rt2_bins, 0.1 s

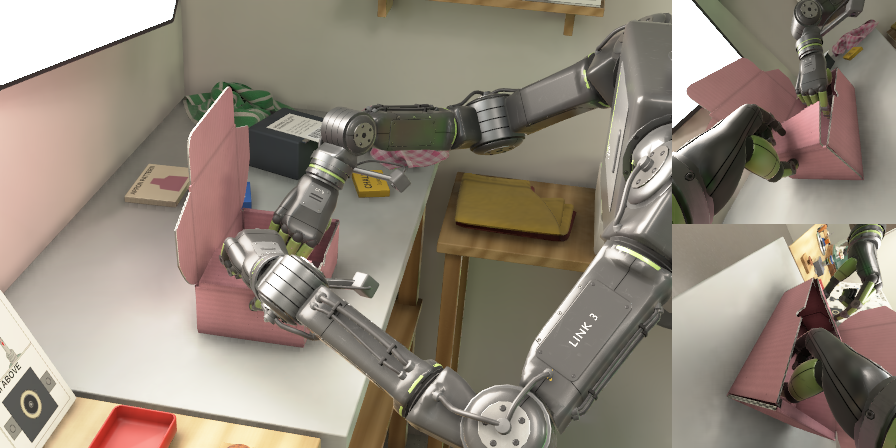R 527 -51 18, 37 -3 -93, 5 100 -1, 19, tips 15 24 125, 15 71 125, 6 43 74, -10 41 66, -21 39 60. L 544 109 85, 37 -41 -83, -32 78 -53, 27, tips 15 -19 124, 15 -77 125, 6 -44 74, -10 -40 66, -22 -39 60. Base. Camera 231 1291 856, 15 -86 -48, -98 -19 3

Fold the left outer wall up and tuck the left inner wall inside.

0 128 128 128 128 128 128 212 128 128 128 128 128 128 128 128 128 128 128 128 128 128 128 127 128 125 155 122 107 198 128 126 128 128 128 128 128 128 128 128 128 128 128 128 128 128 128 128
